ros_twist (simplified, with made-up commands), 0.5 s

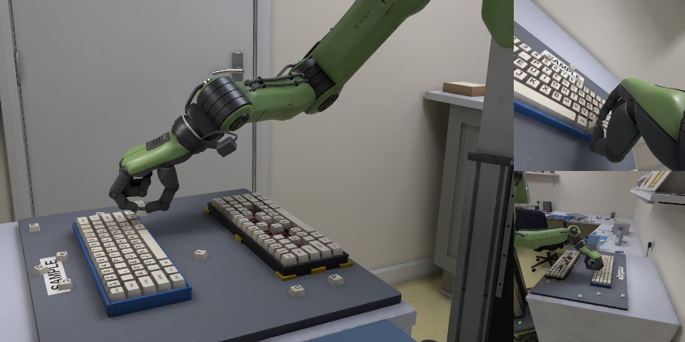R 456 -477 55, 2 -25 -97, 78 -60 17, 4, tips 17 32 107, 19 58 108, 6 43 68, -10 41 61. Base. Camera 994 187 364, -75 -60 -28, -62 78 1

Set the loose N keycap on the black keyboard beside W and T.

twist: {linear: {x: -0.125, y: 0.084, z: -0.004}, angular: {x: 0.05, y: 0.02, z: 0.15}}
gripper: {position: 0.000}
thumb: {thumb_x: 0.000, thumb_y: 0.000, thumb_z: 0.000}
index: {index_x: 0.000, index_y: 0.000, index_z: 0.000}
middle: {middle_x: 0.000, middle_y: 0.000, middle_z: 0.000}
ring: {ring_x: 0.000, ring_y: 0.000, ring_z: 0.000}
cmd_vel: {linear: {x: 0.000, y: 0.000}, angular: {z: 0.000}}
